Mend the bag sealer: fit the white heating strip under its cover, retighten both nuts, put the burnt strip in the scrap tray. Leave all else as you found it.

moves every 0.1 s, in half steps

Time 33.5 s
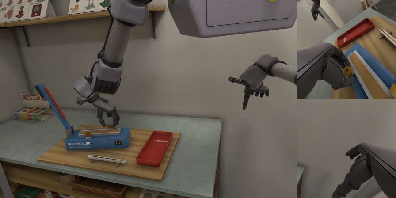C520 R608602491502594534568474569096t515488623i526605624m505606625r484606622l460602603e623552381 L440620493499600502403499523033t514477624i523430625m505429625r489460566l473462559e459548438

L503496500496610498500
L503496500496592501500
L503496500496566501500
L503498498496536501500
hold
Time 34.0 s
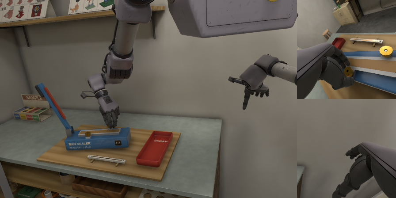C520 R608602490502594534568474569096t515488623i526605624m505606625r484606622l460602603e623552381 L440619493500600500440500580033t514477624i523430625m505429625r489460566l473462559e468541454

hold
L499500498500500500500
hold
hold
L500500500500498500500t501498500m500502500
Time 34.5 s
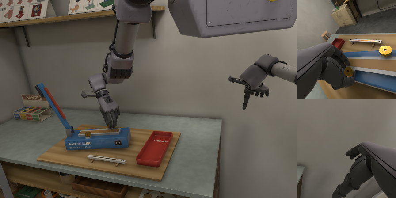C520 R608602490501594534568474569096t515488623i526605624m505606625r484606622l460602603e623552381 L440619493500600500440500580033t515477624i523430625m505429625r489460566l473462559e468542454

Lt501495500i500503500m500505500
L500500500500496500500t500495500m500505500
L500500500500494500500t500496500i500503500m500505500
L498500501500492500500t500496500i500503500m500505500
L499500498500486500500t500496500i500503500m500505500
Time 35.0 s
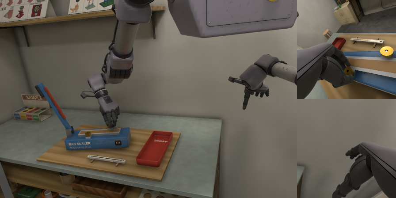C520 R608602490501594534568474569096t515488623i526605624m505606625r484606622l460602603e624552381 L440619493500600500436500577022t515472624i522434625m505436626r489460566l473462559e468541454

L499500498500476500500t500501500i500503501m500500499
L499500498500464500500t500496499i500501500m500503499
L500500500500446500500t502485496i500504499m500507497r500500498l500500498
L500500500500428500500t503477493i499508497m500512496r500500497
L499500498500408500500t503476492i499510497m500513495r500500497l500500497
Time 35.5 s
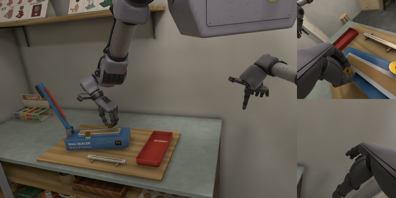C520 R608602491501594534568474569096t515488623i526605624m505606625r484606622l460602603e624552381 L440619493499600500409500542019t515470624i522435625m505436626r489460564l473462557e462544447

L499500498502392499500t503476491i499511496m500514494r500500497
L500500497502386499500r500500497l500500498
L502500499502386499500t503477492r500500497l500500498
L502500499502384499500r500500497l500500498
L502500499502382499500
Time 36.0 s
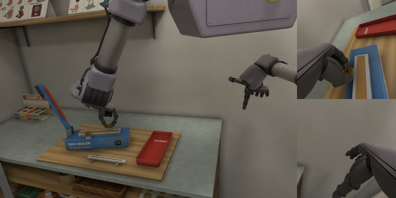C520 R608602490501594534568474569096t515488623i526605624m505606625r484606622l460602603e624552381 L440619493500600499416499446018t515469624i522436625m505437625r489460559l473462554e453552416

L502500499502382499500r500499497l500499498
L502500499503382500500
L503500500503384500500
L503500500501384502500m500513495r500499499l500499499
L501500502501384502500
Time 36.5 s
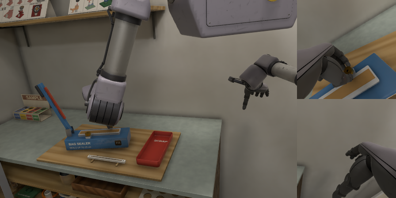C520 R608602490502594534568474569096t515488623i526605624m505606625r484606622l460602603e623552381 L441619493501600499501499400018t515470624i522436625m505437625r488458556l473461552e464559395

L501500502501384502500
L501500502500382503500r500499500l500499499
L501500502500382503500
L501500502500382503500
L500500503500384503500
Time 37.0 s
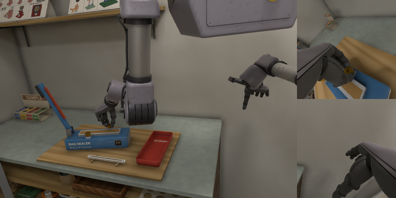C520 R608602490502594534568474569096t515488623i526605624m505606625r484606622l460602603e623552381 L441619493502600501586499449018t515470624i522436625m505437625r488457556l472460551e487565401

L500500503498382504500
L500498503497384502500
L500498503498384501500
L498498501498386501500
L498498501497384502500
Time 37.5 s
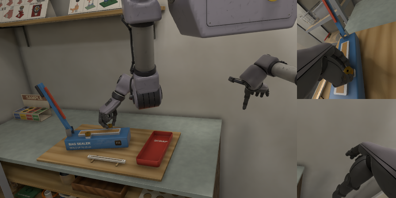C520 R608602490502594534568474569096t515488623i526605624m505606625r484606622l460602603e623552381 L441619494500600501589499545018t515470624i522436625m505437625r488457556l472460551e492562426

L498498501497382500500
L498498501497382500500
L497498500497388500500
L497498500497410500500
L497498500497432500500
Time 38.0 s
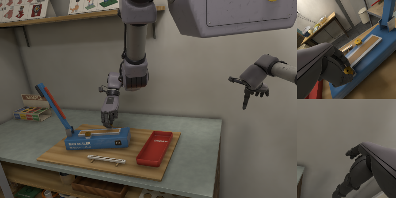C520 R608602491501594534568474569096t515488623i526605624m505606625r484606622l460602603e624552381 L440619494500600501518500598018t515470624i522436625m505437626r488457556l472460551e482550448

L499498498499464498500
L500498500499486498500
hold
hold
L499498498500506500500t501482494i499508498m500510496
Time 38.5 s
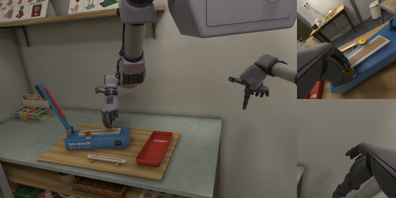C520 R608602491502594534568474569096t515488623i526605624m505606625r484606622l460602603e624552381 L440619494500600500508500600018t515470624i522436625m505437626r488457556l472460551e479547452

L500498500500514500500t500494499i500503500m500503499
L500500500500532500500t500501500i500499500m500499500
L500500500500552500500
L500500500501580502500
L501500502501600502500t500500499i500499500m500499500
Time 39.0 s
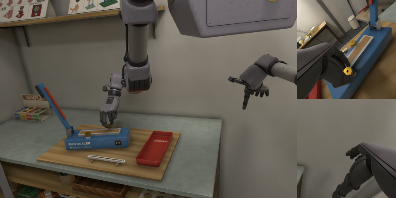C520 R608602491502594534568474569096t515488623i526605624m505606625r484606622l460602603e623552381 L440619494500600500551500586023t515472625i522434625m505435626r488457556l472460551e485553445

L503502500500610500500t500502500i500497500m500498500
L502502499500612500500t500506500i501494500m500493499r500501503l500501502
L502502499501614502500t500505500r500502506l500501504
L503500498501614502500t500503500m500497499r500503507l500501504
L502500499501610502500i500500501r500501505l500501505
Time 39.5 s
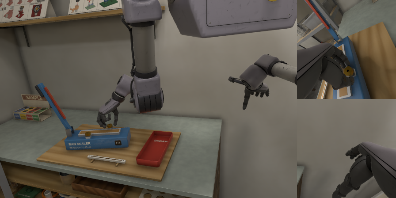C520 R608602490502594534568474569096t515488623i526605624m505606625r484606622l460602603e624552381 L441619494500600499600500506034t515477624i523428625m505428625r489460563l473461555e493563421

L500500500502612499500i500501500m500501500r500500504l500501504
L499502498502614499500l500501504
L500500497502612499500i500501500
L500500500502614499500
L500500500503614498500
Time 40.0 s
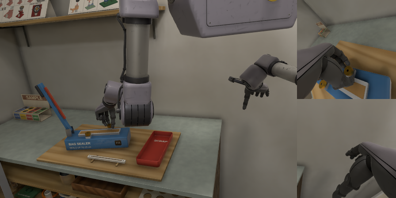C520 R608602490501594534568474569096t515488623i526605624m505606625r484606622l460602603e624552381 L441619493499600499559499419033t515477624i523430625m505429625r489459566l473462560e485564399

L500500500503612498500
L499500498502612496500
L498498501500614497500
L498498501500612497500
L498498501500612497500
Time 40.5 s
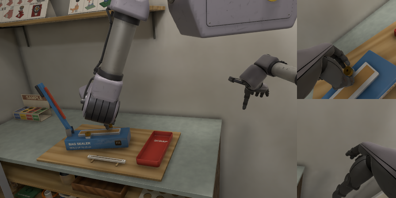C520 R608602490501594534568474569096t515488623i526605624m505606625r484606622l460602603e624552381 L441619493498600499464499407033t515477624i523430625m505429625r489459566l473462560e461557396

L498498501499612496500
L498496501499614496500
L500496503499614496500
L500498503499612496500
L501498502498614497500
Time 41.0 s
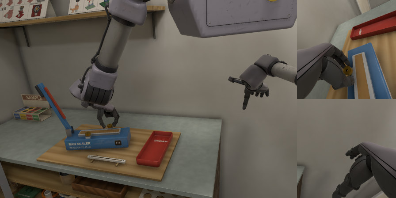C520 R608602490502594534568474569096t515488623i526605624m505606625r484606622l460602603e623552381 L440619493499600501402499479033t515477624i523430625m505429625r489459566l473462560e454552420

L502496503496614498500
L501496502497612500500
L502496503497612500500
L503498500497610500500
L504498502497590500500
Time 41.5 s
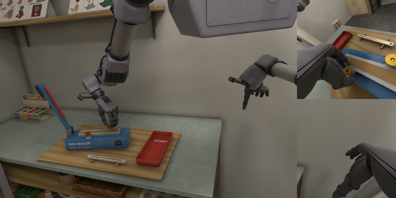C520 R608602491502594534568474569096t515488623i526605624m505606625r484606622l460602603e623552381 L440619493500600501427499569033t515477624i523430625m505429625r489459566l473462560e464544449

L503498500496568501500
L500498500497536502500
hold
hold
hold
Lt500498500i500502500m500501500
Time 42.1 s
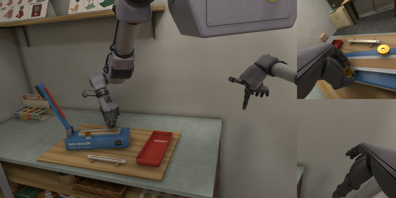C520 R608602491501594534568474569096t515488623i526605624m505606625r484606622l460602603e623552381 L440619493500600500444500583033t515477624i523430625m505429625r489459566l473462560e469542454

L501500502500498500500t500495500i500505500m500505500
L500500500500496500500
L500500500500494500500t500496500i500505500m500505500
L500500500500492500500t500496500i500505500m500505500
L500498500500486500500t500496500i500501500m500505500
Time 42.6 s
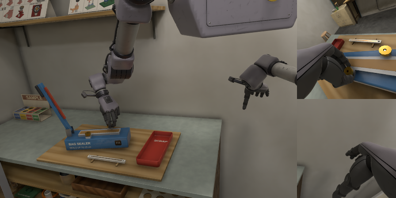C520 R608602490501594534568474569096t515488623i526605624m505606625r484606622l460602603e624552381 L440619493500600500440500580022t515472625i522435626m505435626r489459566l473462560e468542454

L500498500500476500500t500496499i500502499m500501499
L500500500500464500500t501490497i500506498m500504498r500500498l500500498
L500500500500446500500t502484495i499509498m500506497r500500497
L499500498502428499500t502484495i499509497m500507497l500500497
L499500498502412499500t502483495i499510497m500508497r500500497
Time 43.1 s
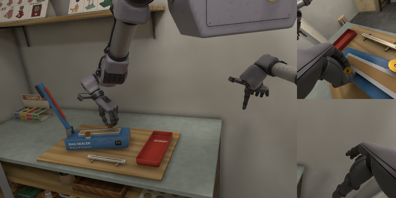C520 R608602491501594534568474569096t515488623i526605624m505606625r484606622l460602603e624552381 L440619493499600500411499546019t514470624i522436625m505436625r489459563l473462557e463544448

L499500498502398499500r500500497l500500498
L502500499502390499500l500500498
L502500499502390499500t503484495r500499497l500500498
L502500499502388499500
L500500500502390499500r500499497l500499498
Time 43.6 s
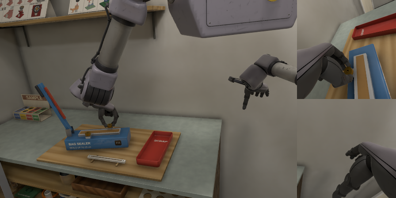C520 R608602491501594534568474569096t515488623i526605624m505606625r484606622l460602603e624552381 L441619493499600499411499455019t514470624i522436625m505437625r488458558l473462554e454552419

L502500499502388499500
L502500499503390500500
L502500499503388500500r500499499l500499498
L500500500501390502500
L500500500501390502500
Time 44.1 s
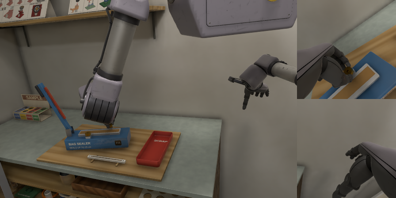C520 R608602490501594534568474569096t515488623i526605624m505606625r484606622l460602603e624552381 L441619493501600499487499401019t514470624i522436625m505437625r488457556l472461551e461557396

L501500502501390502500
L501500502501390502500
L501500502500390503500
L501500502498388504500
L501500502498388504500
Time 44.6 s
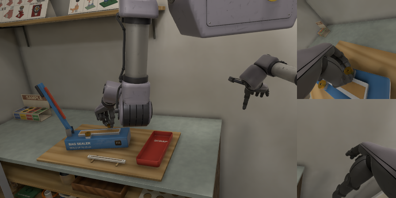C520 R608602490502594534568474569096t515488623i526605624m505606625r484606622l460602603e623552381 L441619493502600500573499432019t514470624i522436625m505437625r488457556l472461551e484564398

L501498502498390504500
L501498502498388504500
L501500502498390501500
L500498503498388501500
L498498501498390501500t504484495l500499500
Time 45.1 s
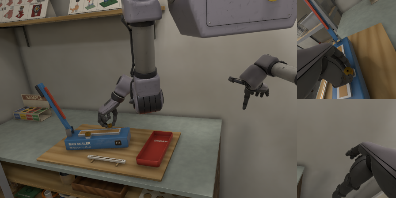C520 R608602490502594534568474569096t515488623i526605624m505606625r484606622l460602603e623552381 L441619494501600501598499522019t515470624i522436625m505437625r488457556l472460551e493563419

L500498500497390502500
L500498500496390501500
L498498501497388500500
L498498501497392500500
L498498501497396500500
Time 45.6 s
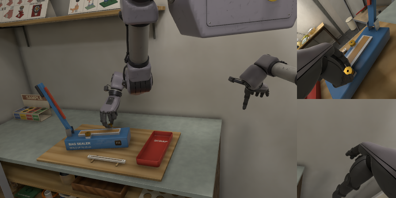C520 R608602490501594534568474569096t515488623i526605624m505606625r484606622l460602603e623552381 L440619494499600501538499593019t516470624i522436625m505437625r488457556l472460551e486554444

L498496501497412500500
L499496498499434498500
L499490498499464498500
L499484498499490498500
L500482500499518498500t501483495m500506498
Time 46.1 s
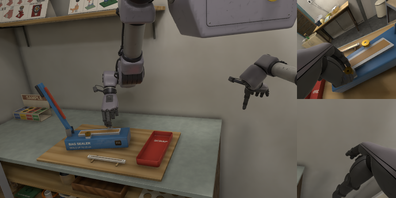C520 R608602491501594534568474569096t515488623i526605624m505606625r484606622l460602603e624552381 L440616493500600500501500600019t516470624i522436625m505437625r488457556l472460551e478547451

L500486500500540500500
L503484500500560500500
L500482500500570500500
L500486500500558500500
L500492500498538501500
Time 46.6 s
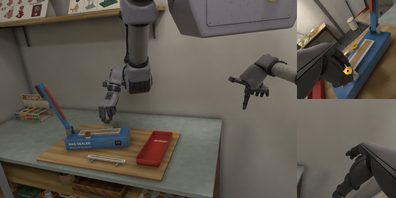C520 R608602490502594534568474569096t515488623i526605624m505606625r484606622l460602603e623552381 L440613493500600500548500588019t516470624i522436625m505437625r488457556l472460551e485554443

L501496502500518500500
L501498502500506500500
hold
hold
L496494495500506500500
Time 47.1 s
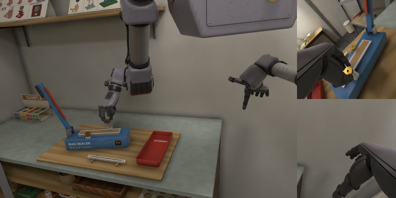C520 R608602491501594534568474569096t515488623i526605624m505606625r484606622l460602603e623552381 L440612494500600500552500585019t516470624i522436625m505437625r488457556l472460551e486555442

L489488488500514500500
L477486475500532500500
L466490463500550500500
L451496446500570500500
L440502434501586502500
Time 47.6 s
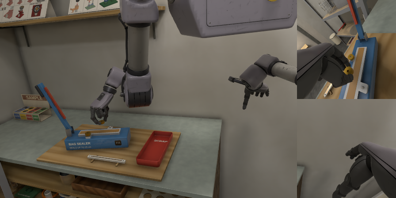C520 R608602491501594534568474569096t515488623i526605624m505606625r484606622l460602603e624552381 L432610485500600500583500556019t516470624i522436625m505437625r488457556l472460551e485561427

L433508427501596502500
L432516426500600500500
L429528425500604500500t501484495m500507497
L431538424500604500500
L438554431502594499500
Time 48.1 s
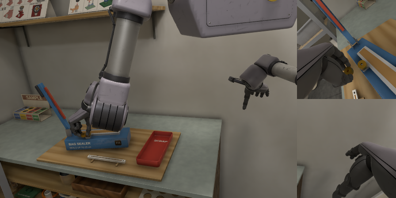C520 R608602490501594534568474569096t515488623i526605624m505606625r484606622l460602603e624552381 L415616466500600499596500471019t515470624i522436625m505437625r488457556l472460551e468559386

L444568439502582499500
L458574456502558499500
L475574471503538500500
L488562487502518499500
L495546494502506499500
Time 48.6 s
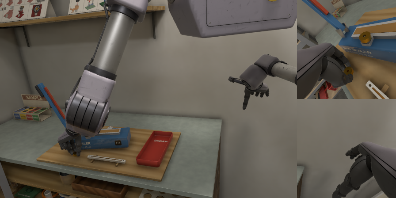C520 R608602490501594534568474569096t515488623i526605624m505606625r484606622l460602603e624552381 L407633458500600499577500437019t515470624i522436625m505437625r488457556l472460551e458551375

L497530500
L499522498
L500512500
hold
L500502500
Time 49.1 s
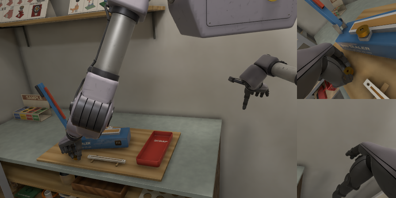C520 R608602490501594534568474569096t515488623i526605624m505606625r484606622l460602603e623552381 L407637458500600500577500437019t515470624i522436625m505437625r488457556l472460551e460553377

hold
Lt501488497i499507498m500505498
L500500500t500496499i500502499m500502499
Lt500501500i500499500m500499500
L500498500
L500496500i500499500m500499500
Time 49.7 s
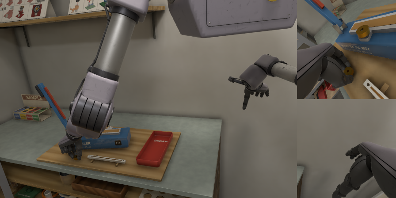C520 R608602490501594534568474569096t515488623i526605624m505606625r484606622l460602603e623552381 L407637458500600500577500437022t515472624i522435625m505435625r488457556l472460551e460553377

L500488500t500501500i500499500m500499500
L500474500t500503500i500497500m500497500
L500450500500504500500t500506500i501494500m500494500r500501503l500501502
L500426503501510502500t500504500r500502506l500501504
L504406509504532505500i500497500r500503507l500501504
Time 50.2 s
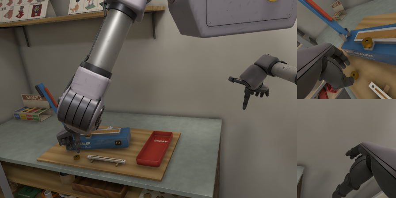C520 R608602491501594534568474569096t515488623i526605624m505606625r484606622l460602603e624552381 L407625458499600501574501433033t515477624i523429625m505429625r488459561l472461554e455549372

L508398519506556508500r500501505l500501504
L515408528507582513500r500500504l500501504
L519428533506594515500l500501503
L519448533506596518500l500501502
L515462528503588518500
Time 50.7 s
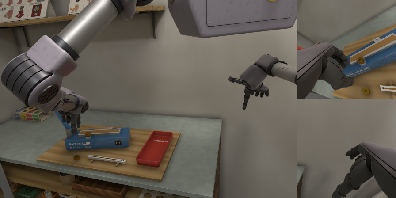C520 R608602490501594534568474569096t515488623i526605624m505606625r484606622l460602603e624552381 L411606465489599509509510401034t515478624i523428625m505429625r489460566l473462559e435528365

L514472527501582519500
L513480528500578520500
L513484528498578521500
L514486529495582524500
L516488533494588526500
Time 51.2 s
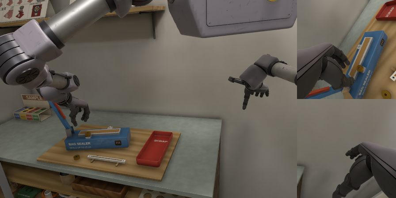C520 R608602490501594534568474569096t515488623i526605624m505606625r484606622l460602603e623552381 L414602473479596518441503419034t515478624i523428625m505429625r489460566l473462559e424517374

L519494533493588527500
L518500532491586529500
L513506525490566524500
L507508517493544517500
L503508508497524510500
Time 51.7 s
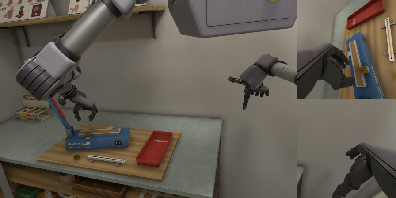C520 R608602491502594534568474569096t515488623i526605624m505606625r484606622l460602603e623552381 L417602479473593526408483465034t515478624i523428625m505429625r489460566l473462559e429531385

hold
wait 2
L500500500
L500502500
L498508501496500498500
L495516504493500493500
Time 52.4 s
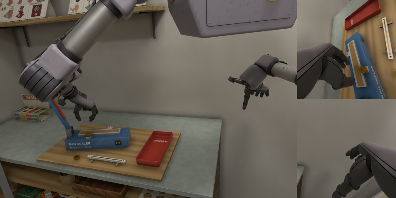C520 R608602490501594534568474569096t515488623i526605624m505606625r484606622l460602603e623552381 L417603479473593526407483467034t515478624i523428625m505429625r489460566l473462559e431533387

L492528503483498483500
L493538500473498473500
L496544498467500467500
L498548497467500467500
L502544496478500476500
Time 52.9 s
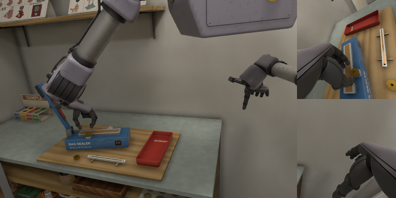C520 R608602491502594534568474569096t515488623i526605624m505606625r484606622l460602603e623552381 L417613478495600505405497469034t515478624i523428625m505429625r489460566l473462559e437542407

L503538498490500490500
L502532499
L500522500498500501500
hold
L499504498
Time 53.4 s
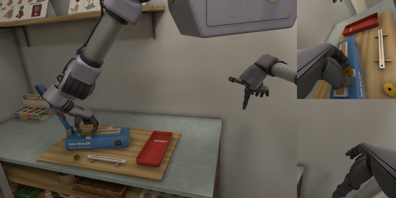C520 R608602491502594534568474569096t515488623i526605624m505606625r484606622l460602603e623552381 L417620478500600500405500469034t515478624i523428625m505429625r489460566l473462559e441544416

hold
hold
Lt500498500i500502500m500502500
L498498501500498500500t500495500i500505500m500505500
L498498501500496500500
L498500501500494500500t500496500i500505500m500505500
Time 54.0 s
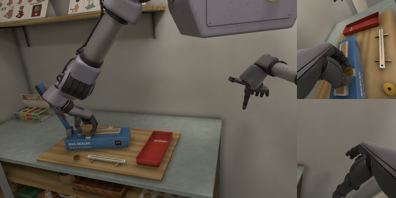C520 R608602491501594534568474569096t515488623i526605624m505606625r484606622l460602603e623552381 L417620478500600500406500467025t515473624i522433625m505433625r489460566l473462559e440544415

L500500500500492500500t500496500i500505500m500505500
L500500500500488500500i500505500m500505500
L499500498500476500500t501499500i500501500m500501500
L499500498500464500500t502488497i500506498m500505498r500500499l500500499
L499500498500446500500t503477492i499512496m500510495r500500497l500500497
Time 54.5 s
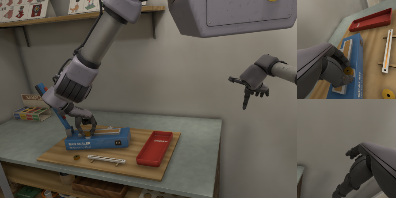C520 R608602491501594534568474569096t515488623i526605624m505606625r484606622l460602603e624552381 L417620478500600499415500448020t514471624i522436625m505436626r489459565l473462558e439544409

L500500500500428500500t504470488i499516494m500515493
L500500500500410500500r500500497l500500498
L500500500501398502500t505471488i499516494m500516493r500500497l500500498
L500500500501396502500l500500498
L500500500501398502500t504472489r500500497l500500498
